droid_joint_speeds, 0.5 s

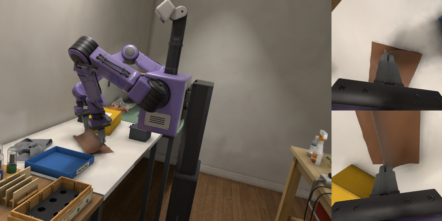R joints 120 2 27 86 -19 -68 104, 496 -132 74, -18 -18 -97, 67 70 -25, 2. L joints 119 14 44 118 -46 -42 39, 335 14 71, -19 -19 -96, 66 70 -27, 2. Torso joints 765. Base. Camera -146 1205 554, 15 -96 -22, -97 -19 17

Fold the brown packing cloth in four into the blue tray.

[-0.11, -0.04, -0.05, -0.04, 0.01, -0.13, 0.07, 0.97, -0.20, 0.01, 0.02, -0.05, -0.02, 0.11, -0.12, 0.97, 0.001, 0.000, 0.000, 0.000]
